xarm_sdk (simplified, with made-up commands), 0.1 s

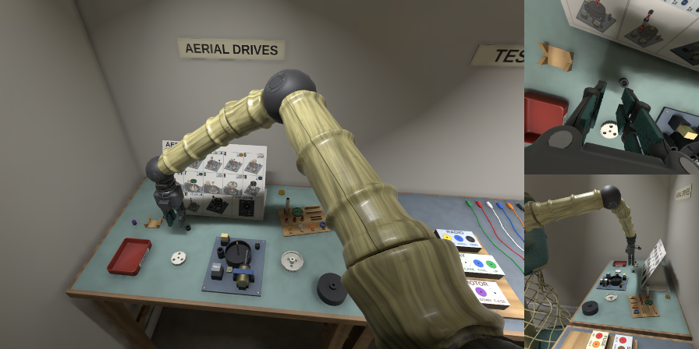R 834 -52 901, -2 -1 -100, -54 -84 2, 29. Base. Head -28 39. Camera 127 -40 1634, 69 -36 -64, -46 -89 0
arm.set_servo_cartesian([834.2, -52.0, 900.8, 179.1, 0.5, -32.5])
arm.set_gripper_position(218)
base.move(0.0, 0.0, 0.0)
head.move(-27.5, 39.4)

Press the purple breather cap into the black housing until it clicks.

arm.set_servo_cartesian([874.1, -4.6, 894.6, 179.5, 0.1, -32.6])
base.move(0.1, 0.0, 0.0)
